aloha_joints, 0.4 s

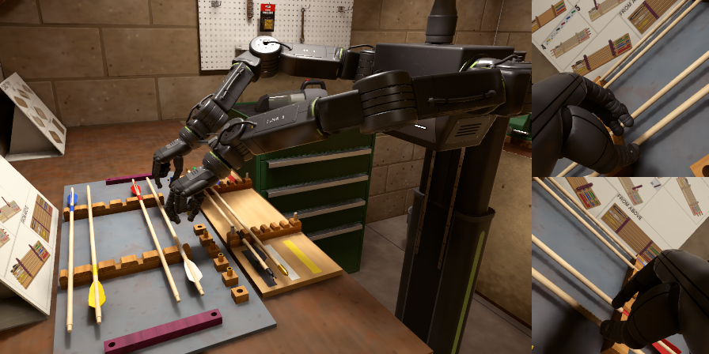R joints 100 34 -126 81 50 -36 79, 684 -205 82, 17 0 -98, 98 0 17, 7, tips 13 25 105, 13 53 106, 6 37 62, -8 34 56, -18 33 50. L joints 90 3 -114 62 52 -52 83, 682 -24 76, 16 0 -99, -99 0 -16, 16, tips 12 -25 104, 20 -53 105, 5 -53 106, -8 -34 55, -18 -33 50. Torso joints 783. Base. Camera 832 693 445, -40 -84 -36, -91 42 1
[1.579, 0.060, -1.989, 1.085, 0.903, -0.902, 1.446, 0.20, 0.012, -0.025, 0.104, 0.020, -0.053, 0.105, 0.005, -0.053, 0.106, -0.008, -0.034, 0.055, -0.018, -0.033, 0.050, 1.744, 0.595, -2.199, 1.407, 0.871, -0.621, 1.374, 0.09, 0.013, 0.025, 0.105, 0.013, 0.053, 0.106, 0.006, 0.037, 0.062, -0.008, 0.034, 0.056, -0.018, 0.033, 0.050, 0.783, 0.000, 0.000, 0.000]

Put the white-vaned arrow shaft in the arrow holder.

[1.500, 0.004, -2.002, 0.902, 0.902, -0.809, 1.383, 0.20, 0.012, -0.025, 0.104, 0.020, -0.053, 0.105, 0.005, -0.053, 0.105, -0.008, -0.034, 0.055, -0.018, -0.033, 0.050, 1.615, 0.522, -2.133, 1.232, 0.868, -0.575, 1.319, 0.09, 0.013, 0.025, 0.105, 0.013, 0.053, 0.106, 0.005, 0.037, 0.062, -0.008, 0.034, 0.056, -0.018, 0.034, 0.049, 0.783, 0.000, 0.000, 0.000]
